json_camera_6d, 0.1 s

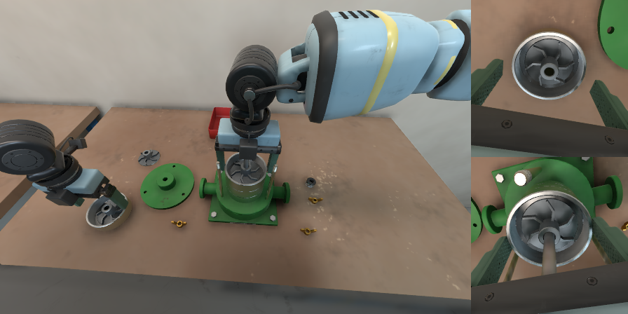R 25 21 408, 0 64 77, 100 5 -4, 102. L -348 117 445, 0 64 76, 100 5 -4, 110. Base. Camera 483, 0 -64 -77
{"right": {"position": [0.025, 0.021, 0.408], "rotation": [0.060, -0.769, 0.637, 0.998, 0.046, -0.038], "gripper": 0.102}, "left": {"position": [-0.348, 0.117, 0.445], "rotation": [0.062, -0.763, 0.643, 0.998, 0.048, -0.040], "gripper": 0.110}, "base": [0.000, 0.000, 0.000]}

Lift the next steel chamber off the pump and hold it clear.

{"right": {"position": [0.025, 0.021, 0.409], "rotation": [0.061, -0.769, 0.636, 0.998, 0.047, -0.039], "gripper": 0.085}, "left": {"position": [-0.348, 0.117, 0.445], "rotation": [0.063, -0.763, 0.644, 0.998, 0.049, -0.039], "gripper": 0.110}, "base": [0.000, 0.000, 0.000]}
